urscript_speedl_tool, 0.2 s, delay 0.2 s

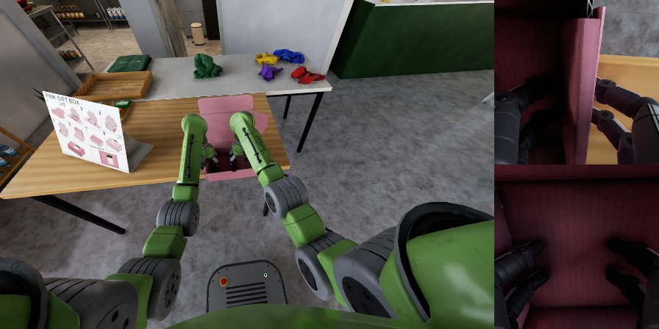R -20 642 493, -1 100 5, -99 -1 -15, 63, tips 18 -40 147, 18 40 146, -18 40 147, -18 -39 147. L -187 633 466, -1 100 6, -99 0 -16, 17, tips 19 13 146, 18 -20 145, -18 -20 146, -18 13 146. Base. Camera 1461, 0 80 60, 100 0 0

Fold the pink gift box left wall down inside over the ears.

speedl(in_tool([0.000, 0.000, 0.000, 0.00, 0.00, 0.00]), a=5) # right
rq_move(88) # right
set_thumb([0.000, 0.000, 0.000]) # right
set_index([0.000, 0.005, 0.003]) # right
set_middle([0.000, 0.000, 0.000]) # right
set_ring([0.000, 0.000, 0.000]) # right
speedl(in_tool([0.001, 0.001, -0.004, 0.08, 0.02, 0.01]), a=5) # left
rq_move(255) # left
set_thumb([0.000, -0.009, 0.001]) # left
set_index([0.000, -0.003, 0.009]) # left
set_middle([0.000, 0.002, 0.005]) # left
set_ring([0.000, 0.000, 0.000]) # left
set_base([0.000, 0.000, 0.00])
